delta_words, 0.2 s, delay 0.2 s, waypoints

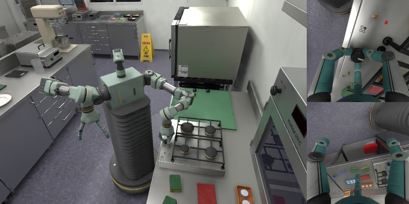R -345 729 734, 0 100 0, 84 0 54, 142, tips 0 -82 147, 71 41 147, -71 41 147. L 45 993 883, 0 100 0, 78 0 63, 28, tips 0 21 144, 19 -12 144, -19 -11 144. Base. Camera 1080, -3 60 80, 100 5 0

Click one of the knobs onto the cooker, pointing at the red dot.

R up 1 away 1 tipaway 0 L right 2 up 2 tipaway 0 close 15t500468481i461522468m539521468 B500500500
